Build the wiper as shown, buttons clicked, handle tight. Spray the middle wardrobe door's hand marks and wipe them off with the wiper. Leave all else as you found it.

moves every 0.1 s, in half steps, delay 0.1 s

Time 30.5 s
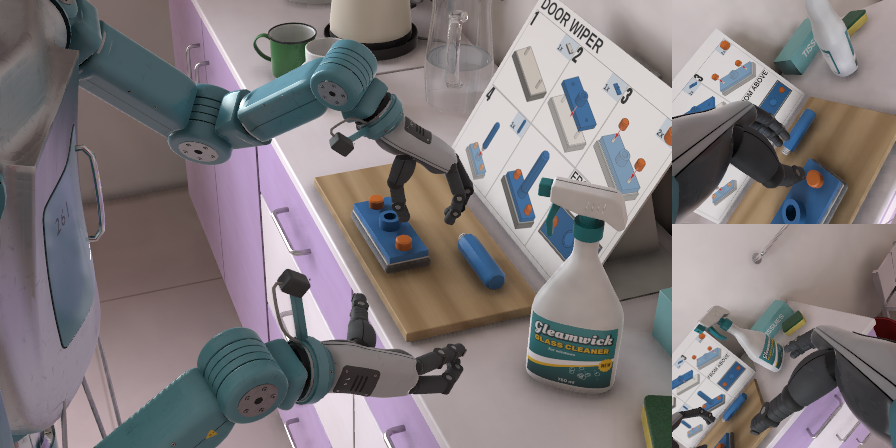C534 R513684482533521592586533461096t515488623i521606624m504606625e414700425 L524698560501600500400501502048t515485625i521421625m504421625e448685599

L561516490500466502500e537474460
L561516490500468500500e539464470
L551514492500474500500e532468474
L538510495500480500500e522478475
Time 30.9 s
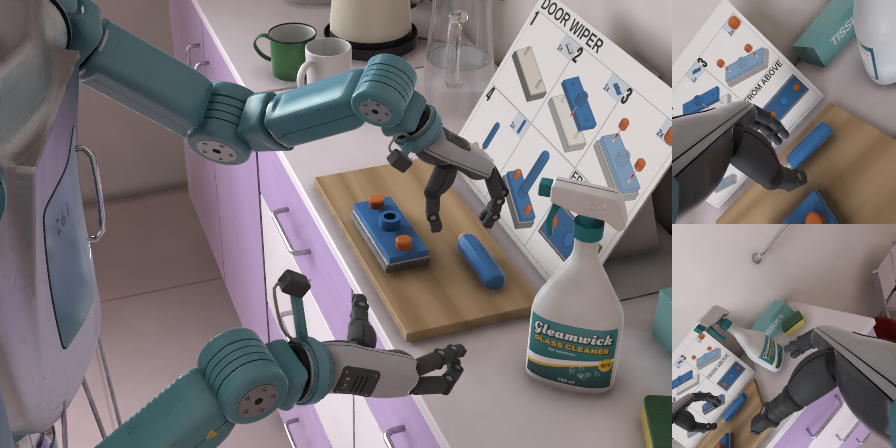C534 R513684482533521592586533461096t515488623i521606624m504606625e414700425 L537701558499600501403500478054t515488625i521419625m504419625e457680590

L520506496500490498500
hold
hold
L501512496t500496500i500503500m500503500
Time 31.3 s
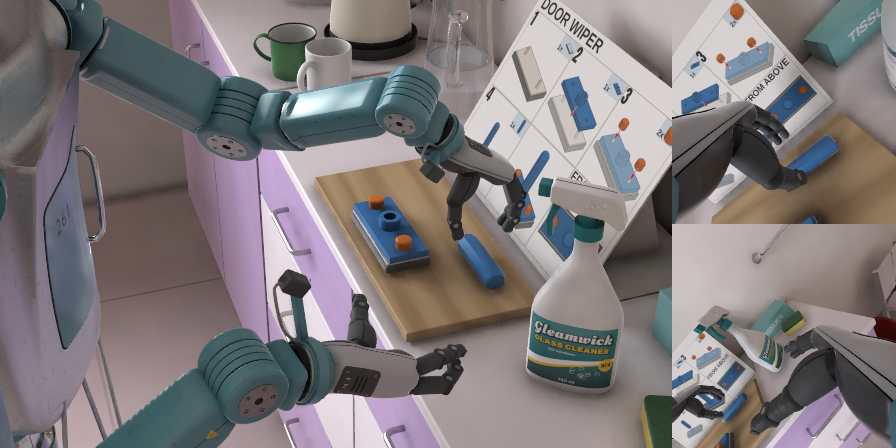C534 R513684482533521592586533461096t515488623i521606624m504606625e414700425 L542702557500600500405500469054t515488625i521419625m504419625e460677587

L504526489t500494500i500505500m500505500
L505538483i500505500m500505500
L506546480t500495500i500505500m500505500
L503544485t500496500i500504500m500505500
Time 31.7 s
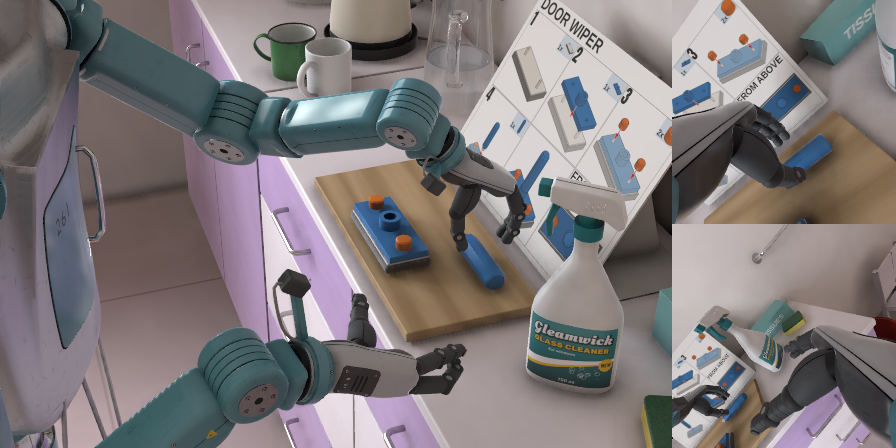C534 R513684482533521592586533461096t515488623i521606624m504606625e414700425 L542707555500600500405500469045t515483625i521423625m504423625e459678585

L501534494t500496500i500504500m500505500
L500518500t500496500i500504500m500505500
L500506500t500496500i500504500m500505500
Lt500495500i500504500m500505500
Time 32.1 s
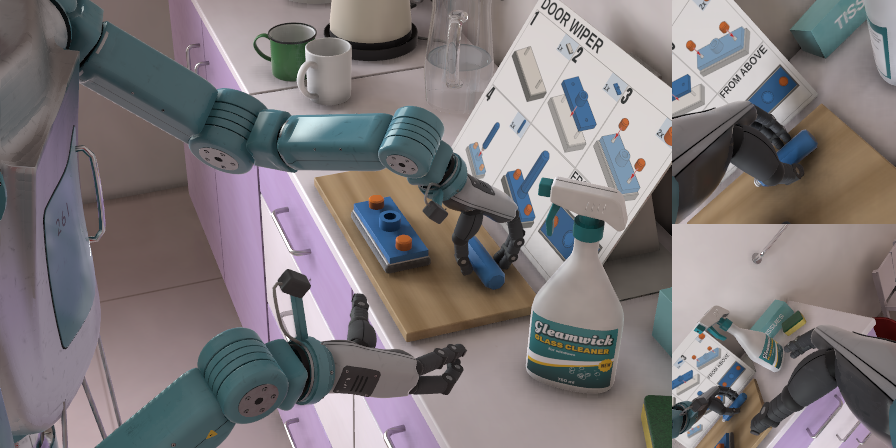C534 R513684482533521592586533461096t515488623i521606624m504606625e414700425 L543714554500600500405500469035t515478625i521428625m504429625e458680583

Lt500495500i500504500m500505500
Lt500495500i500504500m500505500
Lt500500499i500504500m500501499
Lt500495499i500501500m500502499
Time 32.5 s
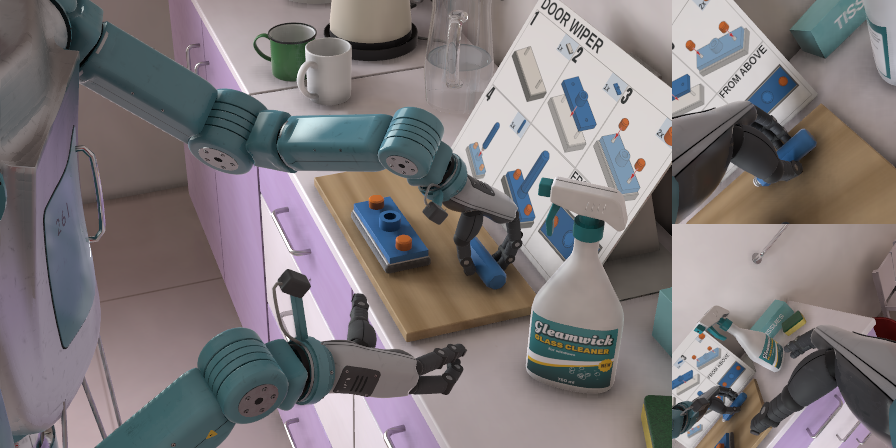C534 R513684482533521592586533461096t515488623i521606624m504606625e414700425 L543714553500600500405500469027t515475625i521433625m504433626e458680583

Lt501487496i500505498m500504498
Lt501479494i500510497m500507498
Lt501478493i500512496m500508497
Lt501479494i500513496
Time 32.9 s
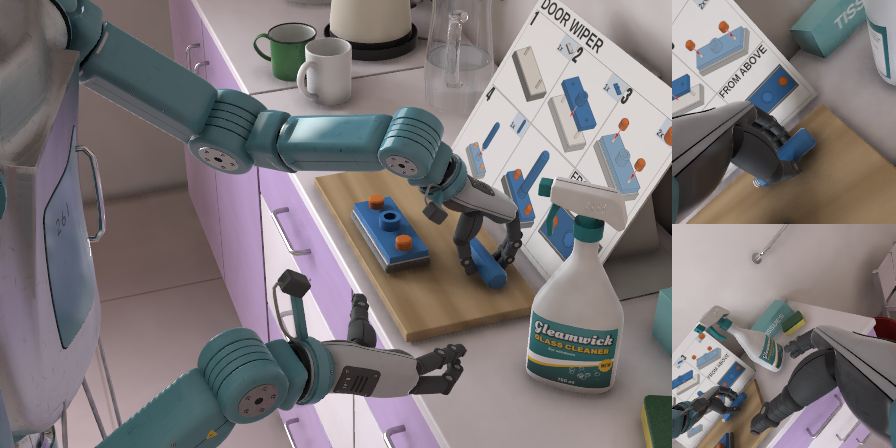C534 R513684482533521592586533461096t515488623i521606624m504606625e414700425 L543714553500600500405500469025t516473624i521433625m504433625e458680583

Lm501509497
hold
hold
R502500512498496498500t500505501i500495501m500495500 L500476500
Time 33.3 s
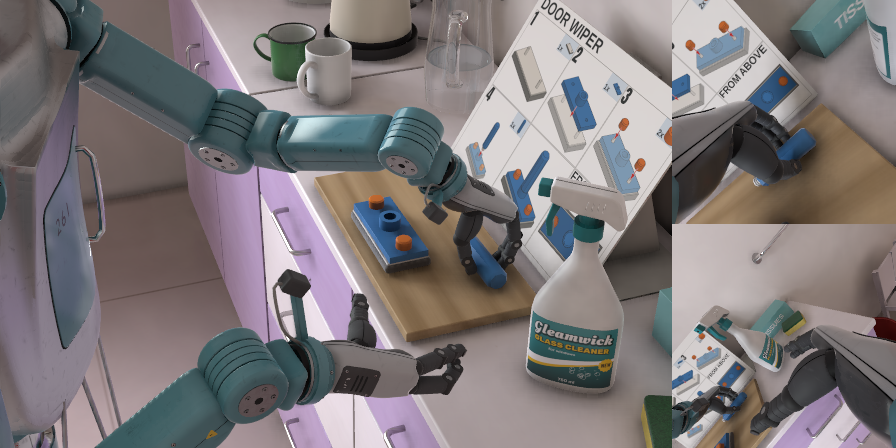C534 R513684482533521592586533461096t515488623i521606624m504606625e414700425 L543714553500600500405500469024t516473624i522434625m504434625e458680583

R503502526493492497500 L500452500498498500500
R504504540491486496500i500495501m500495500 L500440502487498494500
R506506550489484494500t500503501i500499500m500499500 L499442504476498490500
R508504553486482492500t500509502i500494501m500498500 L497446507471496487500e491502538
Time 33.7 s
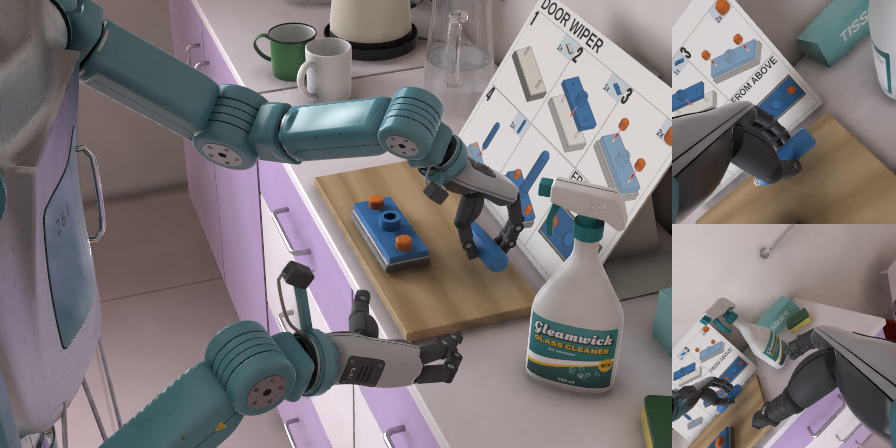C534 R513685487528524593589530465093t515493624i521600625m504602625e417700426 L543706553502600496405500468024t516473624i522434625m504434625e459678584

R508504553486482492500t500502500i500498500m500498500 L497448505469496486500e490500545
R506504554486482492500t500505501i500497501 L495452507467496486500e483508540
R506504554486482492500t500512501i500492501m500495500 L492458510465496486500
R506506554487482494500t500498499i500501499m500499500 L486464513464498484500
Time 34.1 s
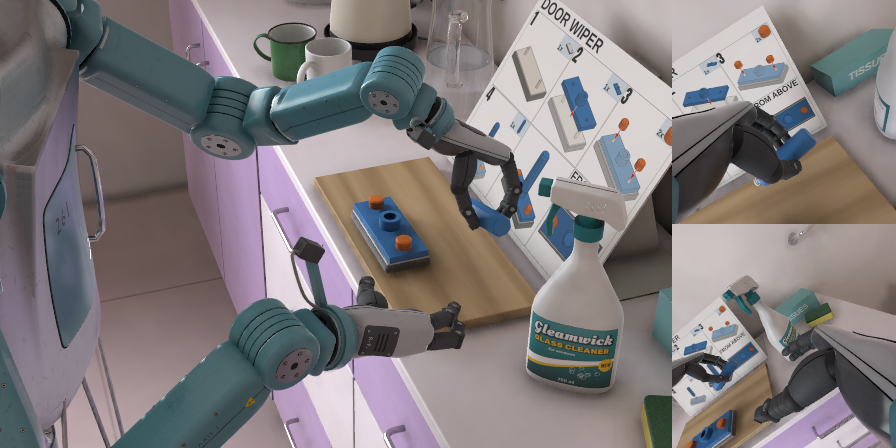C534 R514686499517532593594522475086t515498625i521597626m504600625e425699428 L543694554512596474406502465024t516473624i522434625m505434625e456679593

R506506554487482494500 L481470516467498486500
R506506552486482492500i500506499 L474476521467496486500
R506508552488482492500 L468484524467496486500
R506510554489482494500 L463490528467496486500
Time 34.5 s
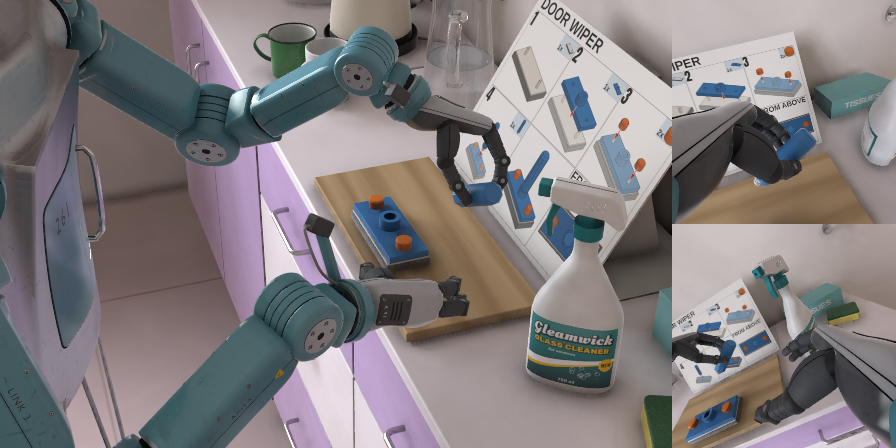C534 R515688510507541591598515486086t515497624i521597625m504598625e433697432 L539687556523584451407504462024t516473624i522434625m505434625e448686598

R507512556487482494500 L459494530467496486500
R507514556486482492500 L455498533467498486500
R506514554486482492500 L455498533467498486500
R506516554486482492500 L455498531465496486500
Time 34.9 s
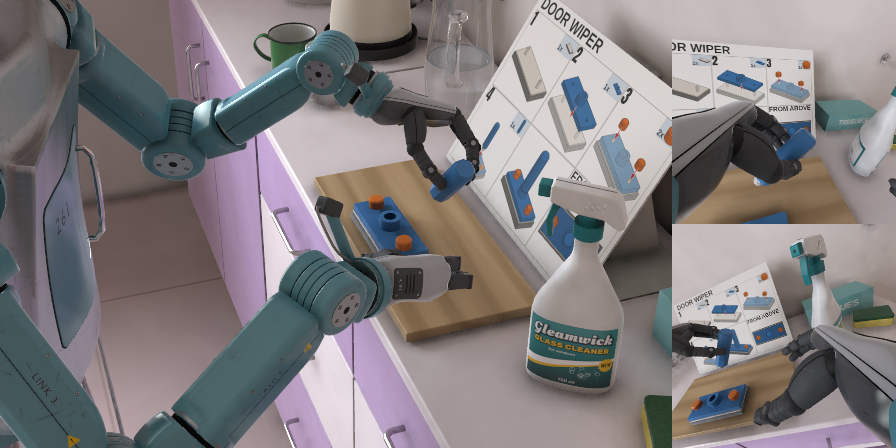C534 R516691522497549587600509499087t515496624i521598626m504598625e441695438 L531685562533566433409504459024t516473624i522434625m505434625e434694604

R507518556487482494500 L457498531464496484500t503480494
R507520556489482494500 L457498531466496484500
R505520556488482492500 L457498531467496486500
R504520554486484492500e541472521 L457500529467498486500
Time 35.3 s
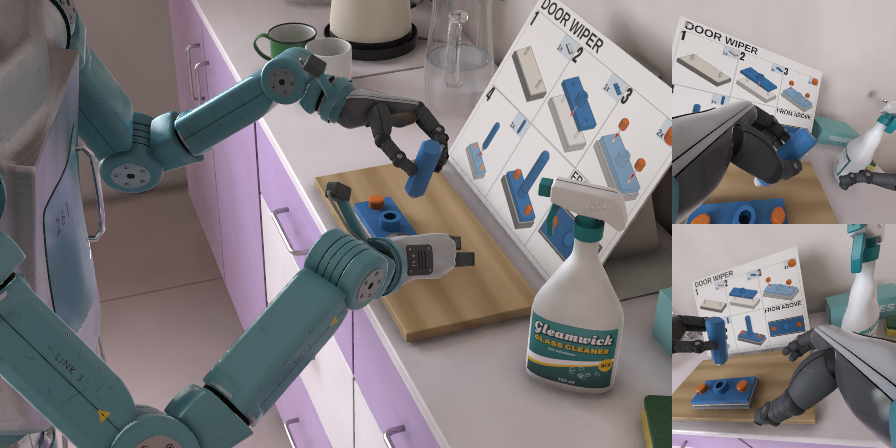C534 R517695534487557581599505512087t515496624i521598626m504598625e448692445 L521683568541543420410503456024t516473624i522434625m505434625e417700606

R506518554486484492500e545464520 L458502526467498486500e427506510
R508520553487482494500 L465512521467498486500
R506518554489482494500 L476524515467496486500
R504516544491486494500 L489532508471496487500
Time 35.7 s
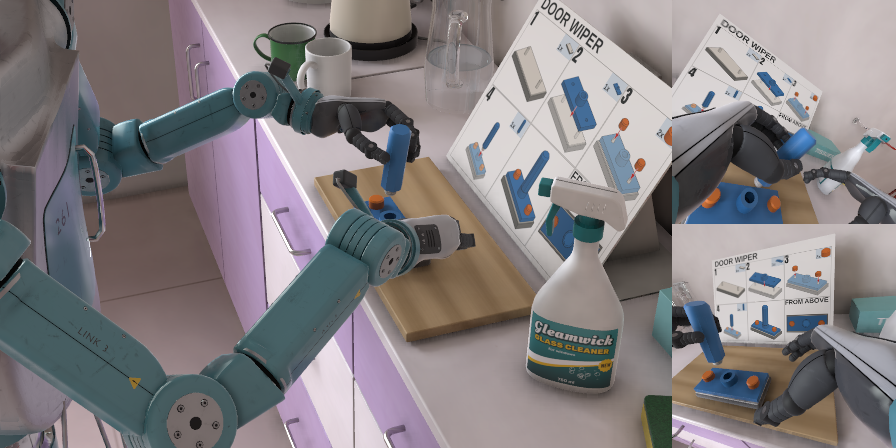C534 R518700546480566573597502525088t515496624i521598626m504598625e457685451 L513683574546518413412501453024t517473624i522434625m505434625e401702607

R502512532493490495500 L496532503480498490500
R501506518495494497500 L500520502489498496500
hold
hold
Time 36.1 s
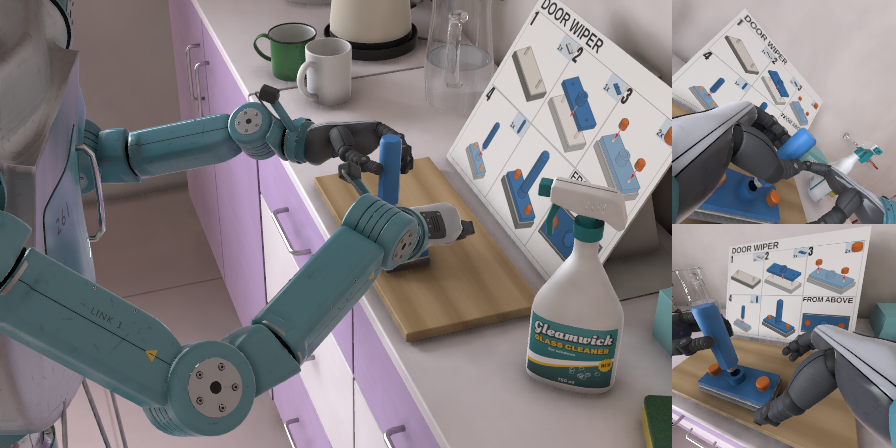C534 R519702553477571567594500533088t515496624i521598626m504598625e460682458 L511688575549501413413500451024t517473624i522434625m505434625e396702607

hold
hold
L500504498504500497500t500480494
L500508498507500495500
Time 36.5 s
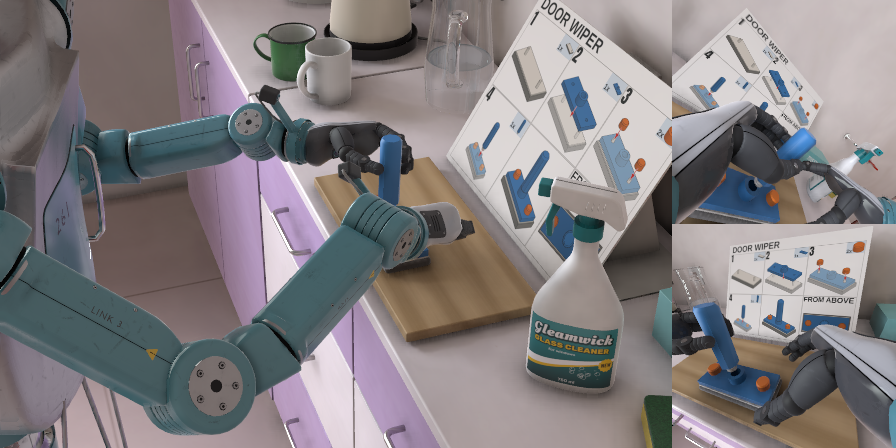C534 R519702553477571567594500533088t515496624i521598626m504598625e460682458 L511688575549501413413500451024t517473624i522434625m505434625e396702607

L500510500505500495500
L500510500
L500512498
L500512498
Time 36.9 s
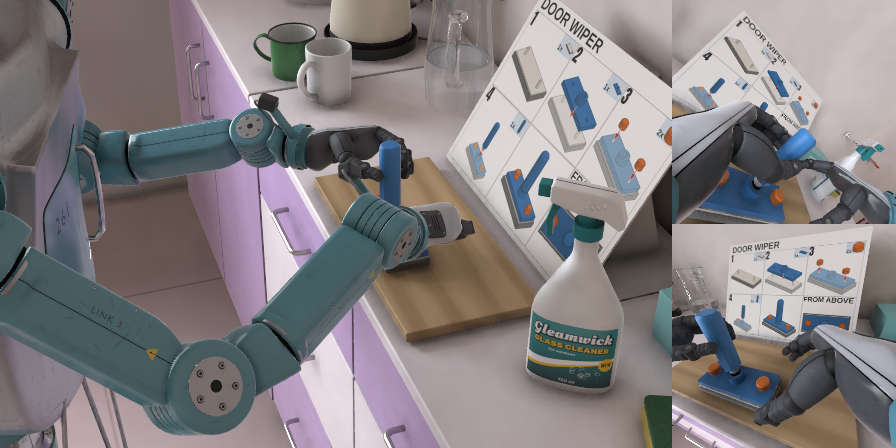C534 R519702553477571567594500533088t515496624i521598626m504598625e460682458 L511690575549502413413504451024t516473624i522434625m505434625e395702607

L500510500
L500510500
L500508500
hold
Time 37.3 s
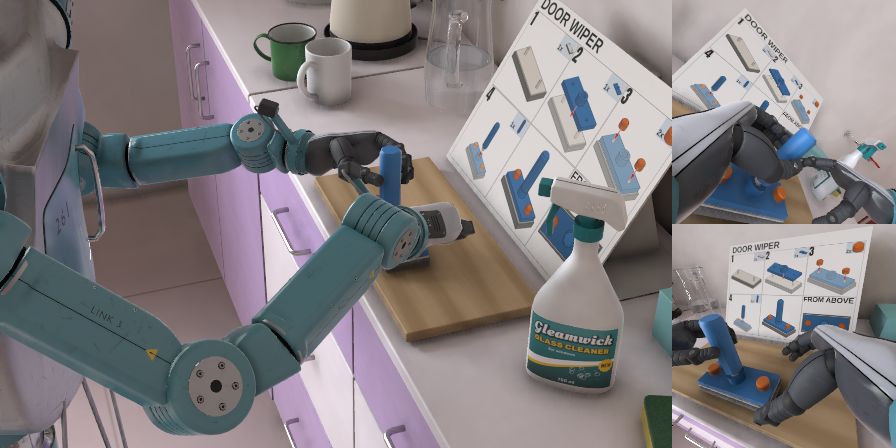C534 R518702553477571567594500533088t515496624i521598626m504598625e460682458 L511692575549501413413504451024t517473624i522434625m505434625e395702606

L500500500
hold
L500500500
hold
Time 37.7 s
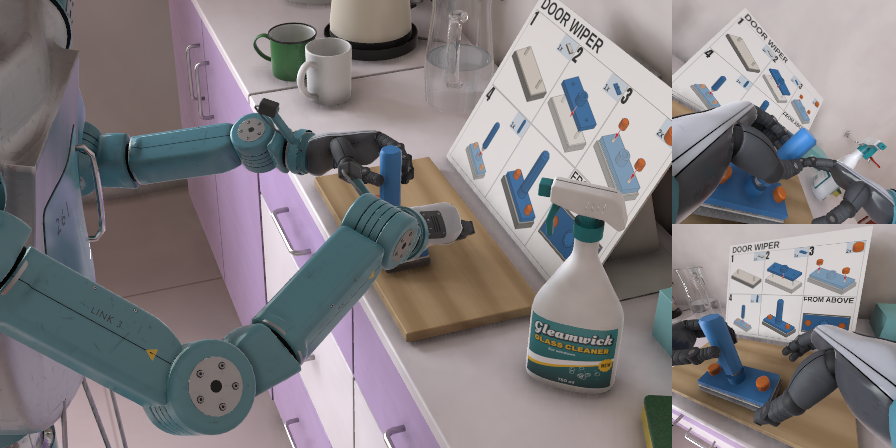C534 R519702553477571567594500533088t515496624i521598626m504598625e460682458 L512692575549502413413504451024t517473624i522434625m505434625e395702606

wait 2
R496510511
R492522522
R488536533
R489542537
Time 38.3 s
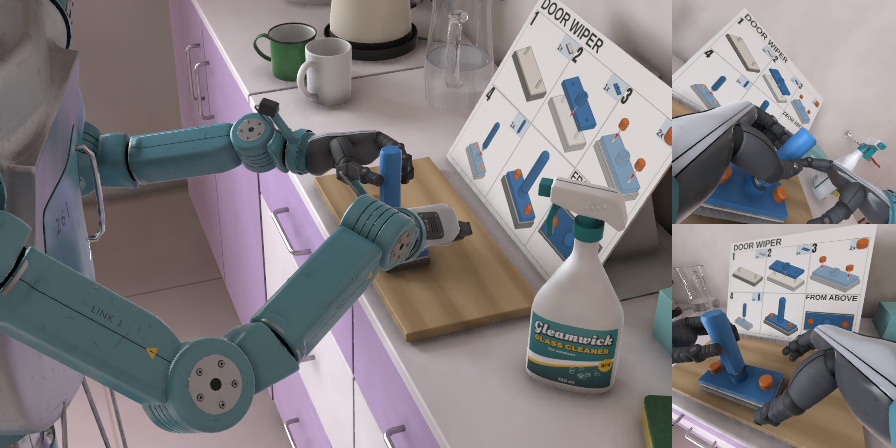C534 R518705555477571567594500533088t515496624i521598626m504598625e459683460 L511692575549502413413504451024t517473624i522434625m505434625e395702606

R488538535
R491528528
R495516515
hold
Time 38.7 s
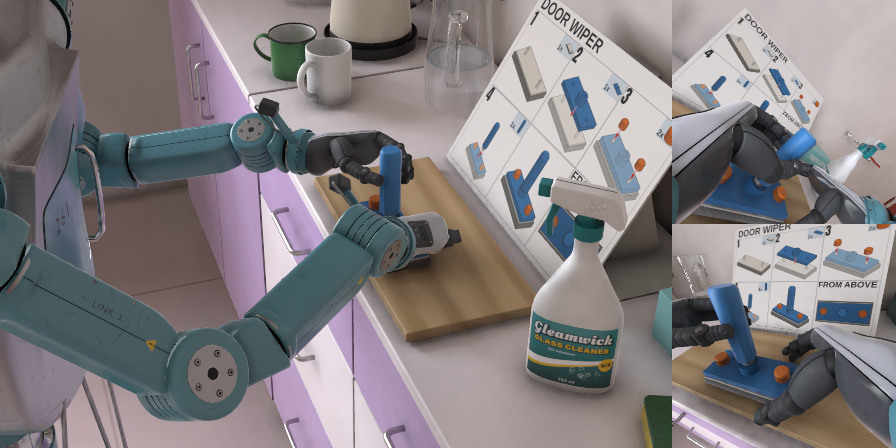C534 R515712562477571567594500533088t515496624i521598626m504598625e457685466 L511692575549502413413504451024t517473624i522434625m505434625e395702606

hold
hold
Rt500506500i500496500m500495500
hold
Rt500506500i500496500m500495500 Lt500481495i499512497m500508497
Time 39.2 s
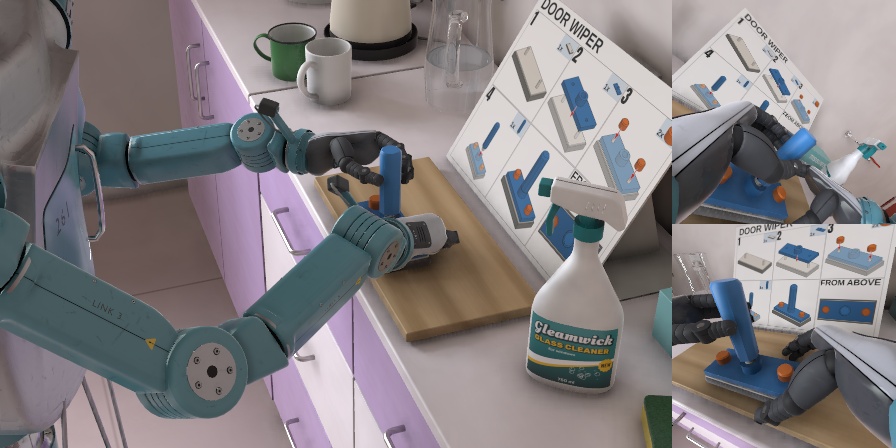C534 R515713563477571567594500533082t515499624i521596626m504596625e457685466 L511692575549502413413504451024t517473624i522434625m505434625e395702606

Rt500505500i500496500m500495500
Rt500506500i500496500m500495500 Lt500482495i499511497
Ri500496500m500495500
Rt500505500i500496500m500495500
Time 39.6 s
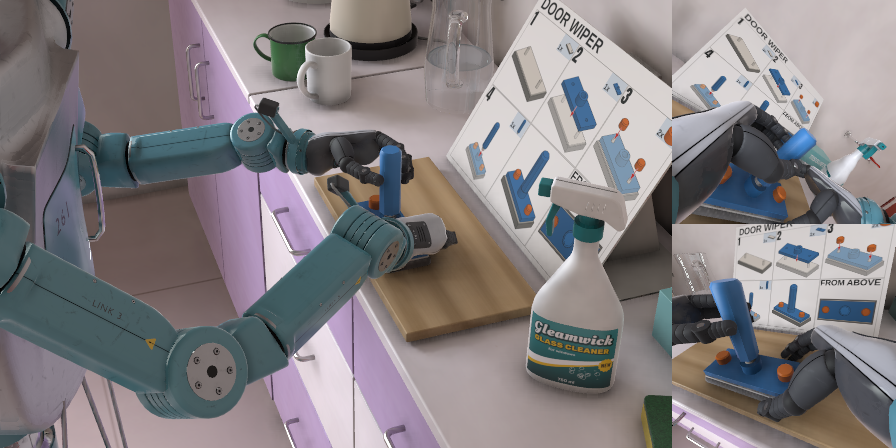C534 R515713563477571567594500533070t515506624i521591626m504590625e457685466 L511692575549502413413504451024t516473624i521434625m504434625e395702606

Rt500505500i500496500m500495500
Rt500505500i500496500m499500500
Rt500504500i500496500m500501500
Rt500504500i500496500
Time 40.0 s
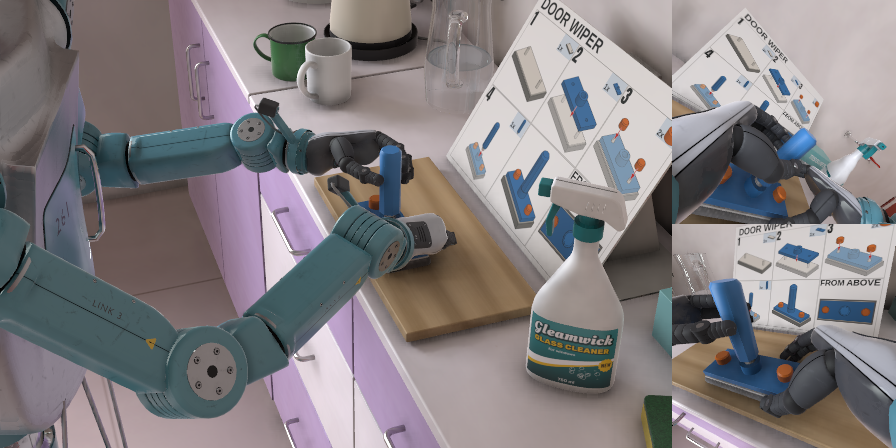C534 R515713563477571567594500533061t515511624i521586626m504588625e457685466 L511692575549502413413504451024t516473624i521434625m504434625e395702606

Rt500504500i500496500
Rt500504500i500496500
Rt500502500i500498500m500499500
Rt500509499i500494499m500496499
Rt501516498i500490499m500494499
Rt501517497i500489499m500493499 L502502500500504500500
Rt500518497i500488499m500492500 L502502502500512500500
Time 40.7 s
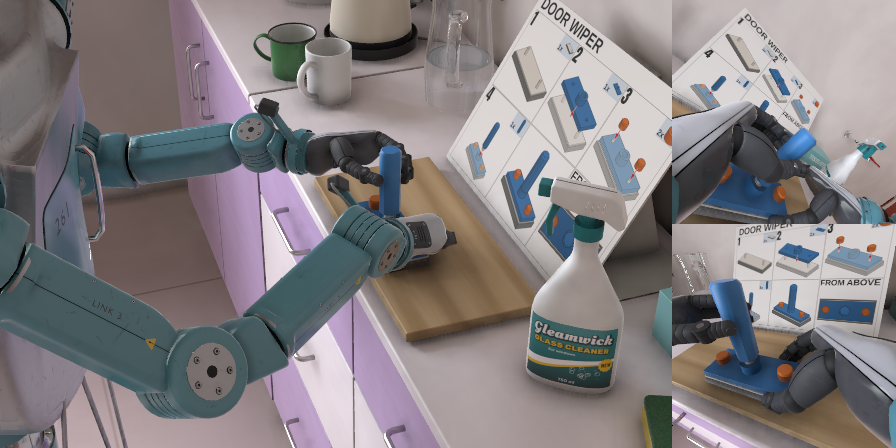C534 R515713563477571567594500533055t516515624i521582625m504587625e457685466 L511692575549502413413504451024t516473624i521434625m504434625e395702606

Ri500487499 L504502501500522500500
L505502503502530500500
Rm500492499 L507502503502534500500
L507502503500538502500
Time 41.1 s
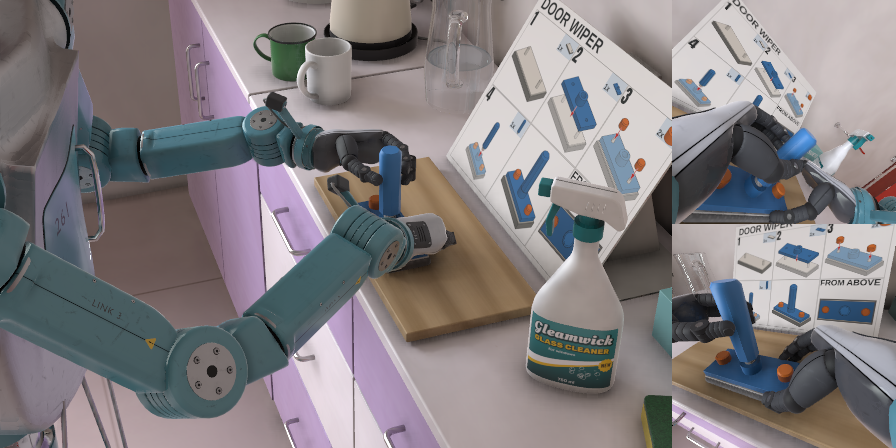C534 R515713563477571567594500533054t516516624i521581625m504587625e457685466 L512692575536502407407504464024t517473624i521434625m504434625e400701609

L507502503500540502500
L506502501500540500500
L506502501500540500500
L506502501500540500500
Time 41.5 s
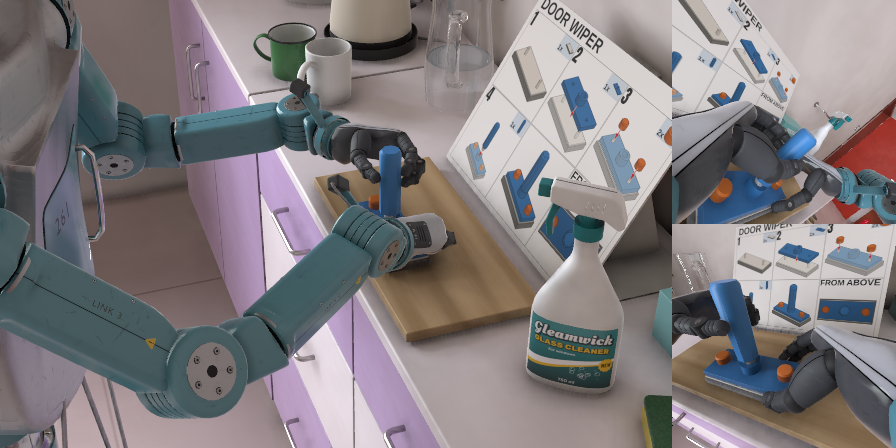C534 R515713563477571567594500533053t516516624i521581625m504586625e457685466 L512692575508502400400504492024t517473624i521434625m504434625e413698612

L506502501502540500500t499482495m500507498
L506502501502538500500
L506500501502534502500
L506500499500528502500
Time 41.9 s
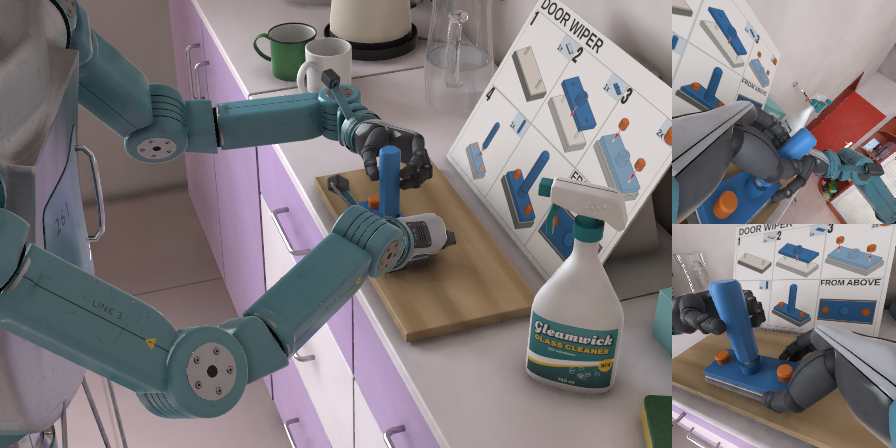C534 R515713563477571567594500533053t516516624i521581625m504586625e457685466 L512692575479502402402505521024t517473624i521434625m504434626e429692614

L504502499500520500500
hold
hold
hold
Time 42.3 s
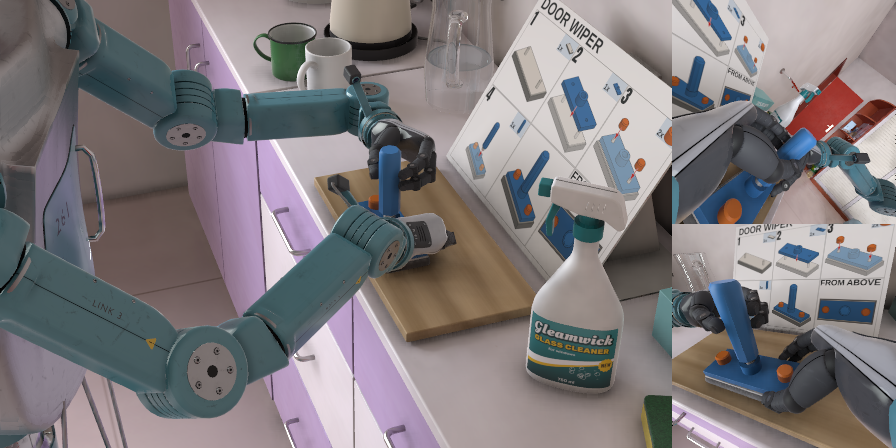C534 R515713563477571567594500533053t516516624i521581625m504586625e457685466 L512692575465501406407504535024t516473624i521434625m504434626e438687613

L500500500500500500500
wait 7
L500500500503500504500t499488497i499508498m500505498
L500502502505500507500t500496499i500502499m500502499
L500500502509500504500t500501500i500499500m500499500
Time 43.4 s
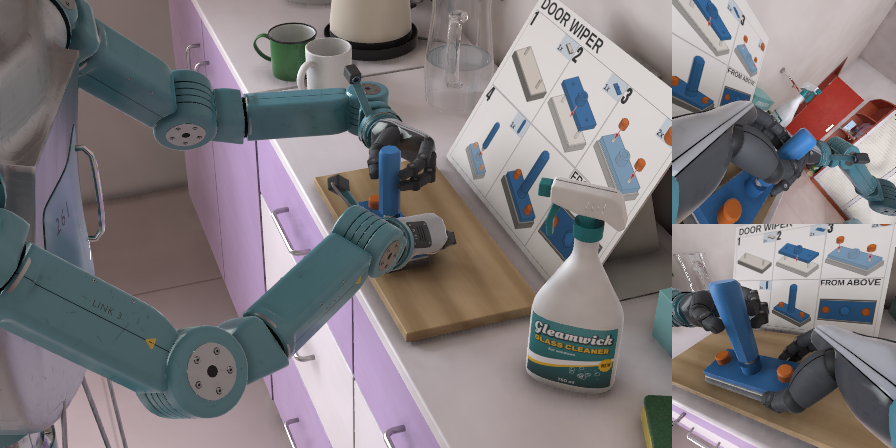C534 R515713563477571567594500533053t516516624i521581625m504586625e457685466 L512692575465502406407503535024t516473624i521434625m504434626e438687613

L500498500514498497500t500501500i500499500m500499500
L498494500521494494500t500502500i500498500m500498500
L498490500531490490500t500502500i500498500m500498500
L498488500543482490500t500506500i500494500m500493500
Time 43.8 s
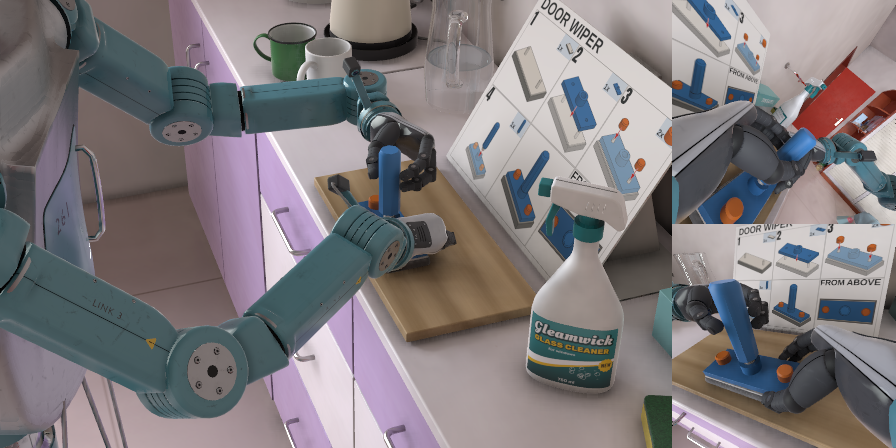C534 R515713563477571567594500533053t516516624i521581625m504586625e457685466 L512692575466512407406500534029t516475625i521432625m504432626e435686616

Rt499518497m501493499 L496484499551472490500t500507500i500493501m500493500
L493482497560464495500i500495500
L493482495563458500500t500502500
L494482491562454506500e487454547
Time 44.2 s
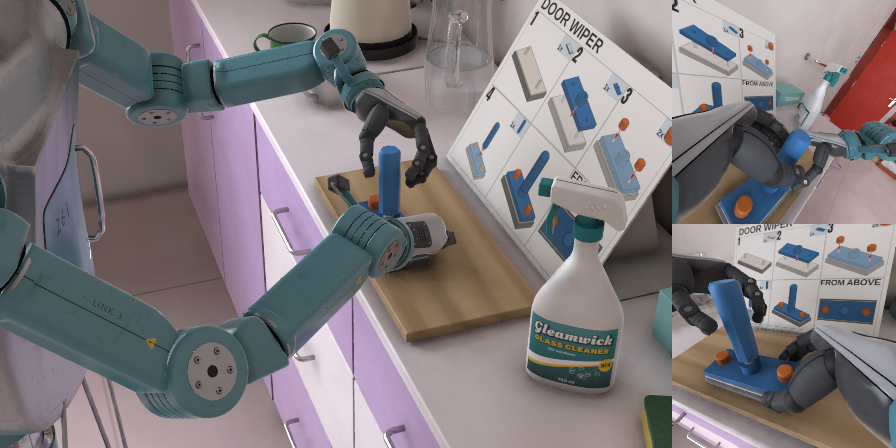C534 R515713563477571567594500533053t516516624i521581625m505586625e457685466 L512691575485548414401496514042t516482625i521425626m504425626e425683627

L496484489560450513500e522466518
L500484492555446520500e557478489
L505486495550444527500
L507488497541444533500
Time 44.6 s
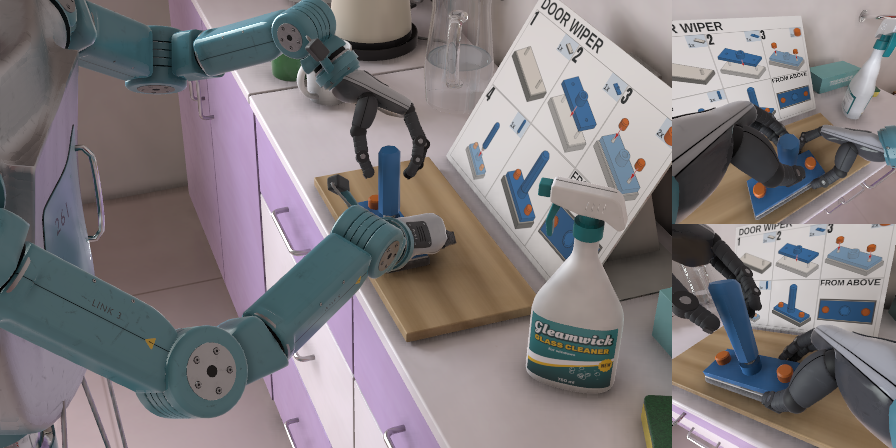C534 R515713563477571567594500533053t516516624i521581625m505586625e457685466 L512689574505581442404488475043t516482625i521425625m504424626e428676632

L506490497534444538500
L506492497526446542500e595456443
L506494497520448541500e582430462
L504496499511450537500e566410483
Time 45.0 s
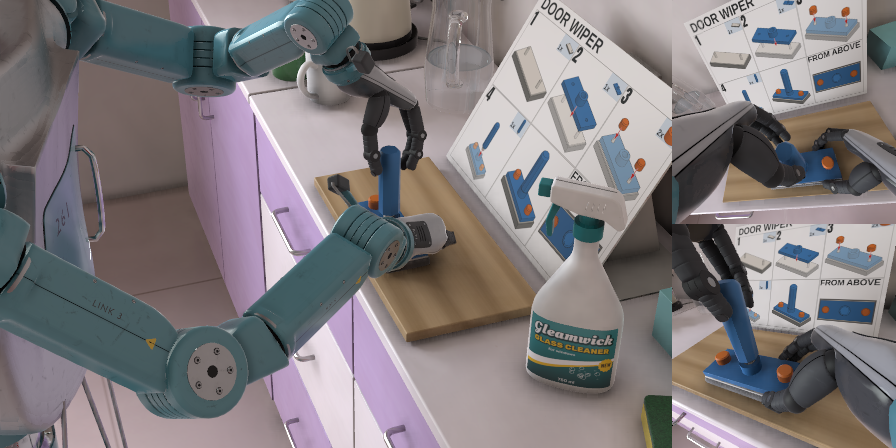C534 R515713563477571567594500533053t516516624i521581625m505586625e457685466 L513687574500594466428476435042t516482625i521425625m504424626e449670621

L504496501504454532500e548408495
L503496507499460525500e532428496
L503496506497470517500e518456497
L500498502498484509500
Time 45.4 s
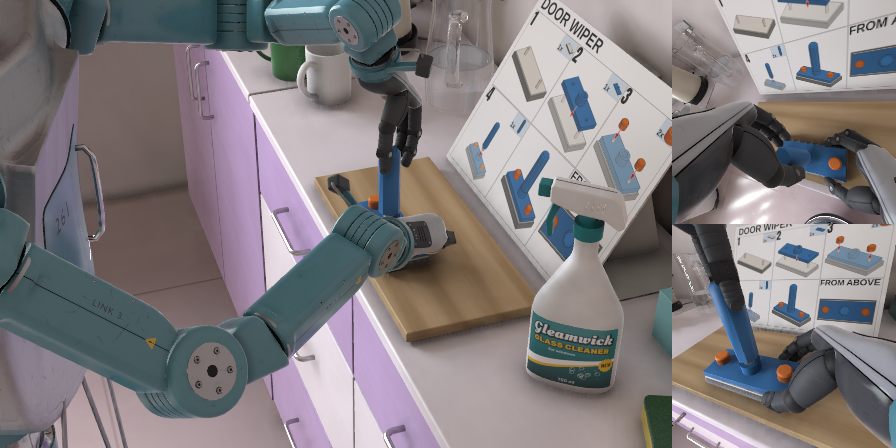C534 R515713563477571567594500533053t516516624i521581625m505586625e457685466 L513686574489594468461467414042t516482625i521425625m504424626e459653618

hold
hold
hold
Lt499494500i500504500m500506499
hold
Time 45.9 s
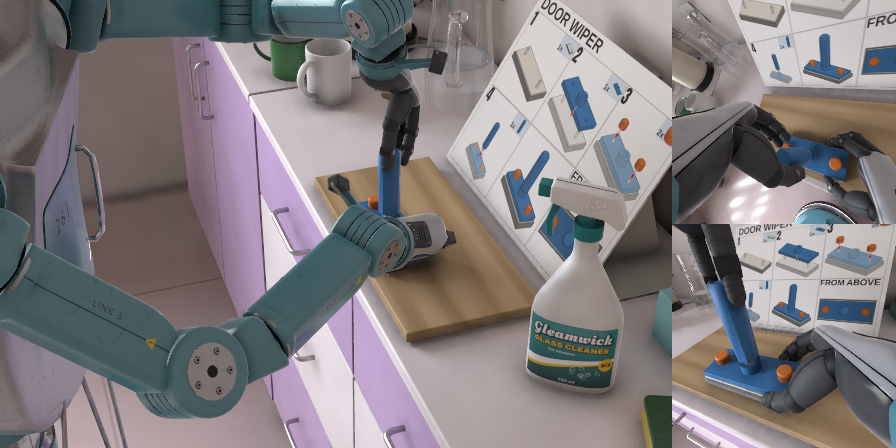C534 R515713563477571567594500533053t516516624i521581625m505586625e457685466 L513686575488593466468464412042t516482625i521425625m504424626e460650618

Lt500494500i500504501m500506500
Lt500501500i500504500m500505500
Lt500501500i500505500m500505500
Li500506500m500505500
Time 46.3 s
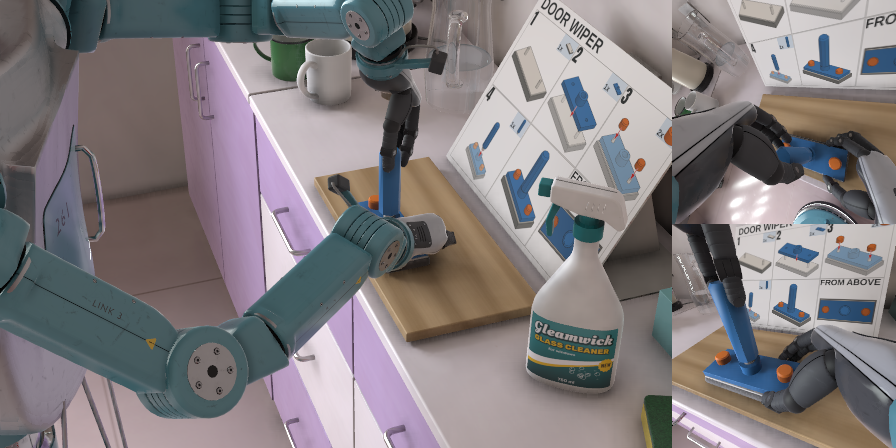C534 R515713563477571567594500533053t516516624i521581625m505586625e457685466 L513686574488593466468464412033t515479625i521429626m504431625e461650618

Li500505500m500505500
Li500505500m500505500
Li500506500m500500499
Li500505500m500499500
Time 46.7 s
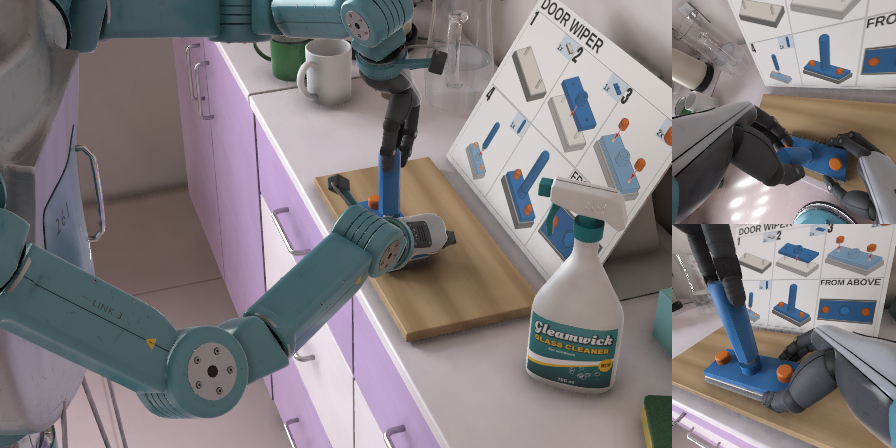C534 R515713563477571567594500533053t516516624i521581625m505586625e457685466 L513686575488593466468464412029t515481625i521436626m504436626e460650618

Li500506500
Lt501486498i499507498m500505499
Lt501477494i499512495m500508497
Lt501483496i499508496m500505498
L500500498498502500500t501482496i499510496m500506498
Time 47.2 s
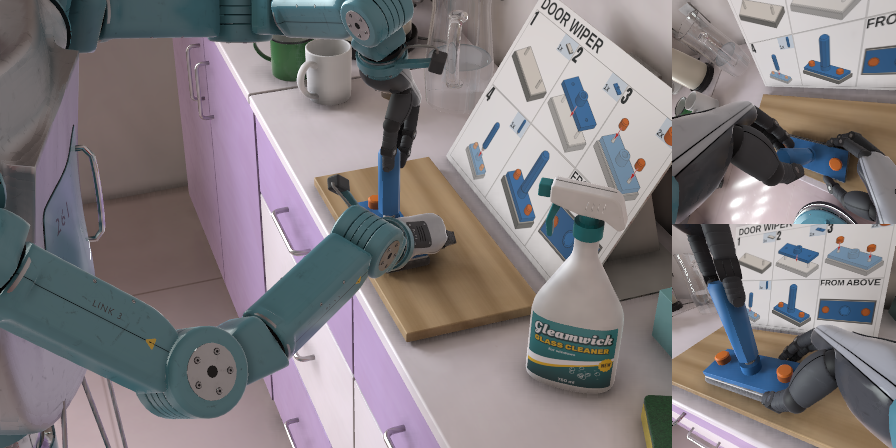C534 R515713563477571567594500533053t516516624i522581625m505586625e457685466 L513686575488593466468464412026t515479625i521440626m504436625e460650618

L498500498498506500500t501480495i499512496m500508498e499490506
L498500498498514500500t501478494i499513495m501508497e498482511
L500500498500524502500e498476513
L502500498498538502500t501475493i500515494m501509497e495468517
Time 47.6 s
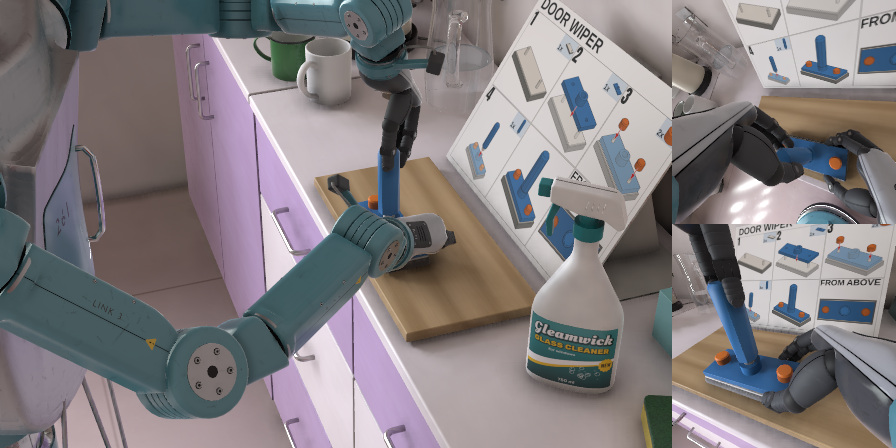C534 R515713563477571567594500533053t516515624i522581625m505586625e457685466 L513686574486593467463464414025t516478624i521440625m504436625e460648619

L503500495498556500500t501473492i499517493m500510496e492460522
L503500495498576500500t501470490i499518492m500511495
L501502494498596500500
L500502492498608502500e486492521
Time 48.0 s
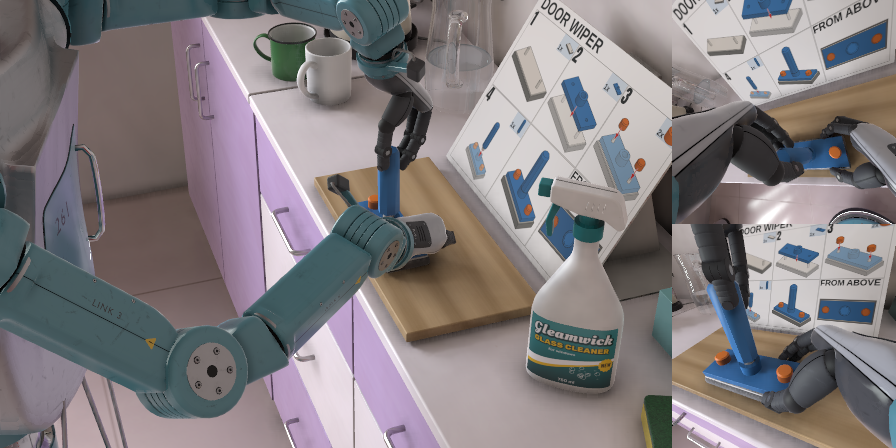C534 R515713563477571567594500533053t516515624i522581625m505586625e457685466 L513686574474594476433465435024t516477624i521440625m503436625e459642622

L498502492498612502500m501512496e489500514
L497500493498612502500
L493500495498612502500
L493502497498612502500t500472491i499519492m501513495
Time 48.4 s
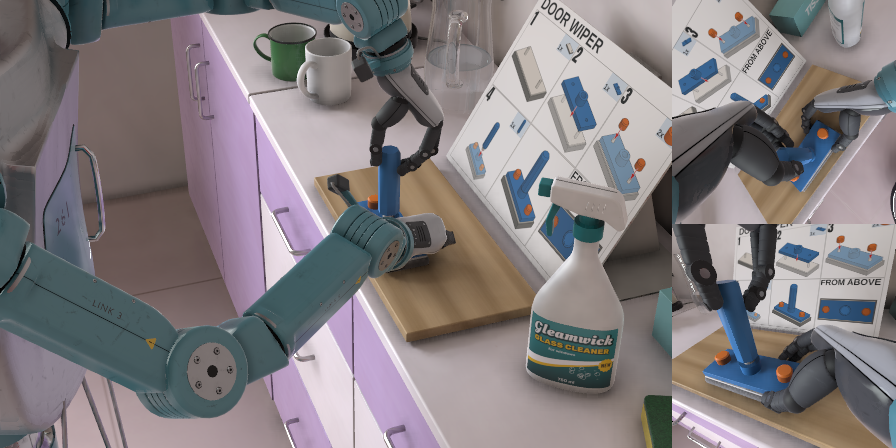C534 R515713563477571567594500533053t516515624i522581625m505586625e457685466 L513686573464593502407464504023t517476624i521439625m503436626e457642625

L491502498498612502500
L492502500500612502500
L492502502500612502500
L490502502502612502500
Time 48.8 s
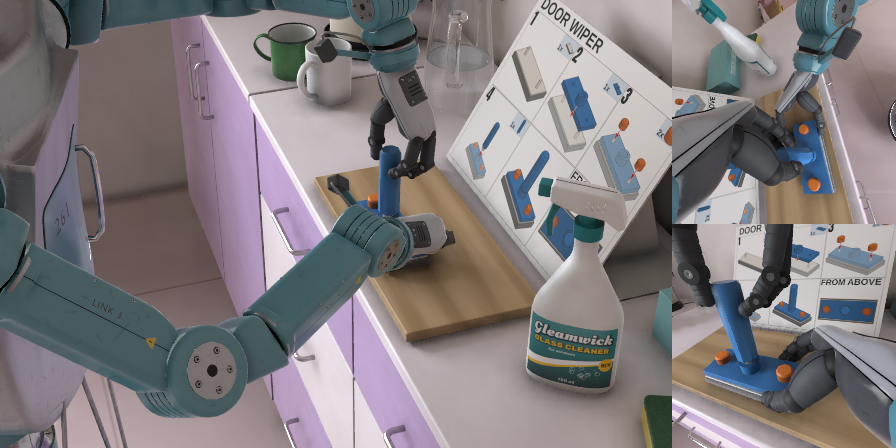C534 R515713563477571567594500533053t517515624i522581626m505586625e457685466 L512686572478594527440465572023t517476624i521440625m504436626e457643625

L491502504502612502500e517494481
L491502506503612504500t499472491e518486478
L493502507502612502500e518484478
Rt497518497 L496502509502612502500
